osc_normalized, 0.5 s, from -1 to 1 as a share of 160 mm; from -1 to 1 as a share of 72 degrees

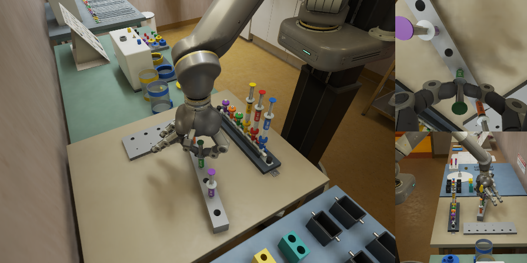R 595 242 104, 0 0 -100, 80 -60 0, 8, tips 0 -19 158, 30 125 157, 0 12 161, -30 124 157. Base. Camera 727 634 599, -22 -68 -70, -94 34 -4

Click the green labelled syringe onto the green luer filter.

[0.001, 0.001, 0.080, 0.000, 0.000, 0.000, 1.00, 0.000, 0.050, -0.019, 0.000, -0.080, 0.066, 0.000, -0.067, -0.044, 0.000, -0.079, 0.062, 0.000, 0.000, 0.000]
